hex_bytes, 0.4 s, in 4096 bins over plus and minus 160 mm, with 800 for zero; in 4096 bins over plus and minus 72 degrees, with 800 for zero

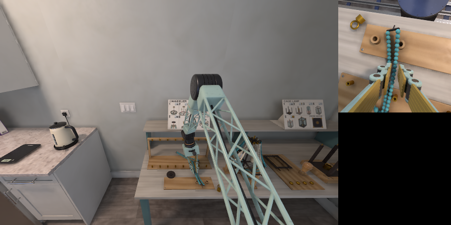R 218 856 670, 20 95 -22, -98 18 -12, 19. Base. Camera 907, 0 42 91, 100 0 0

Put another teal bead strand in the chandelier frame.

8008038B8800800800E4E800800800
